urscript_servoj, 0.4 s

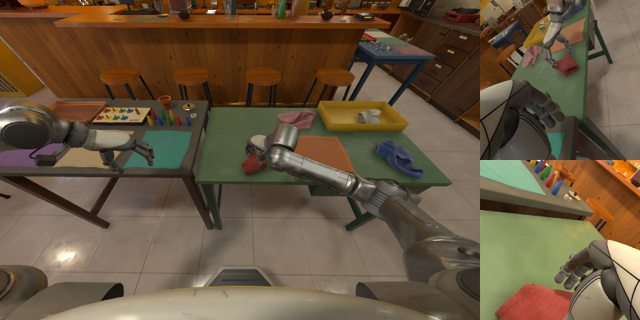R joints 40 38 -53 119 30 -72 41, 597 -62 874, 5 3 -100, 83 55 6, 64, tips 12 11 134, 25 91 135, 6 91 135, -12 92 131. L joints 47 106 -55 138 107 -37 -20, 451 341 1003, 0 1 -100, -50 87 0, 71, tips 12 -8 134, 25 -94 136, 6 -95 135, -12 -95 131. Torso joints 720. Base. Head 0 50. Camera 131 1 1414, 64 0 -77, 0 -100 0
servoj([0.6899, 0.6647, -0.9296, 2.0797, 0.5225, -1.2518, 0.7207]) # right
rq_move(97) # right
set_thumb([0.012, 0.011, 0.134]) # right
set_index([0.025, 0.091, 0.135]) # right
set_middle([0.006, 0.091, 0.135]) # right
set_ring([-0.012, 0.092, 0.131]) # right
servoj([0.8248, 1.8446, -0.9573, 2.4080, 1.8746, -0.6497, -0.3524]) # left
rq_move(81) # left
set_thumb([0.012, -0.008, 0.134]) # left
set_index([0.025, -0.094, 0.136]) # left
set_middle([0.006, -0.095, 0.135]) # left
set_ring([-0.012, -0.095, 0.131]) # left
set_torso([0.720])
set_base([0.000, 0.000, 0.0000])
set_head([-0.0016, 0.8715])

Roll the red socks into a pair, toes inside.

servoj([0.6514, 0.6814, -0.9293, 2.1172, 0.4961, -1.2776, 0.7516]) # right
rq_move(66) # right
set_thumb([0.011, 0.003, 0.134]) # right
set_index([0.025, 0.099, 0.136]) # right
set_middle([0.006, 0.099, 0.135]) # right
set_ring([-0.012, 0.099, 0.131]) # right
set_thumb([0.011, -0.008, 0.134]) # left
set_index([0.025, -0.095, 0.135]) # left
set_middle([0.006, -0.094, 0.135]) # left
set_base([0.000, 0.000, 0.0001])
